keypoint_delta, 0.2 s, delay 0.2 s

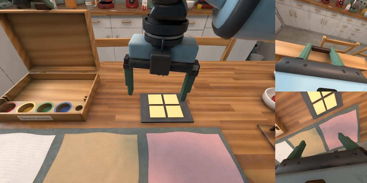R 43 200 220, 0 100 0, 98 0 -17, 110. L -375 84 600, -1 51 86, 100 0 1, 60. Base. Head 10 42. Camera 412, 0 67 74, 100 0 0

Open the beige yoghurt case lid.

R500500500 L501505509488492505508492504 B500500500 E501500
